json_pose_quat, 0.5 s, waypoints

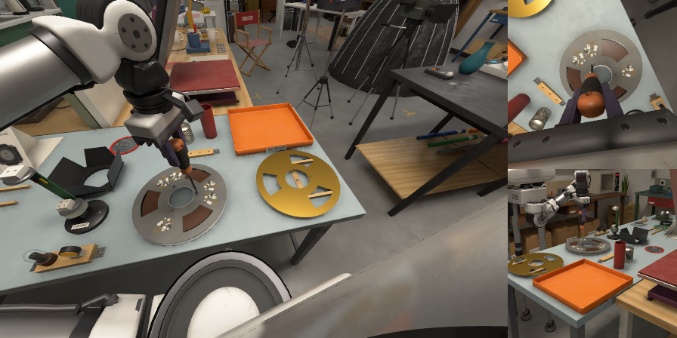R 560 33 182, 1 1 -100, -84 54 0, 31. Base. Camera 242 -28 453, 61 -23 -76, -36 -93 0
{"arm": {"position": [0.560, 0.033, 0.182], "rotation": [0.008, -0.478, 0.879, 0.001], "gripper": 0.031}, "base": [0.000, 0.000, 0.000]}

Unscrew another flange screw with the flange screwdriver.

{"arm": {"position": [0.558, 0.033, 0.179], "rotation": [0.004, -0.875, 0.485, -0.001], "gripper": 0.022}}
